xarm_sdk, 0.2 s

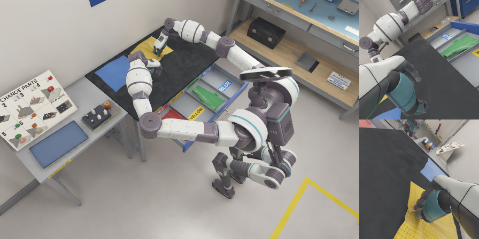R 1015 -103 846, 15 1 -99, -1 100 1, 0, tips 20 49 154, 29 65 155, 6 57 153. L 815 146 936, 0 -1 -100, -1 100 -1, 57, tips 22 -19 153, 30 -97 155, 6 -97 155. Base. Camera -5 928 2158, 31 -44 -84, -75 -66 7
right.set_servo_cartesian([1015.5, -103.3, 846.0, 179.3, 8.3, -179.8])
right.set_gripper_position(0)
right.move_thumb(19.7, 49.2, 153.8)
right.move_index(28.8, 64.7, 155.5)
right.move_middle(6.3, 56.9, 152.9)
left.set_servo_cartesian([814.7, 145.6, 936.0, -179.6, 0.2, -179.5])
left.set_gripper_position(410)
left.move_thumb(21.5, -19.3, 153.3)
left.move_index(29.9, -97.0, 155.0)
left.move_middle(5.9, -97.2, 154.9)
base.move(0.0, 0.0, 0.0)

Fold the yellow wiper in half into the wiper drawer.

right.set_servo_cartesian([1005.3, -103.8, 856.9, 179.2, 8.4, -179.8])
right.move_thumb(24.8, 81.7, 139.8)
right.move_index(28.6, 41.2, 145.2)
right.move_middle(6.8, 50.8, 149.6)
left.set_servo_cartesian([814.5, 145.5, 936.3, -179.6, 0.2, -179.5])
left.set_gripper_position(411)
left.move_thumb(21.6, -19.0, 153.3)
left.move_index(29.9, -97.1, 155.0)
left.move_middle(5.9, -97.2, 154.8)
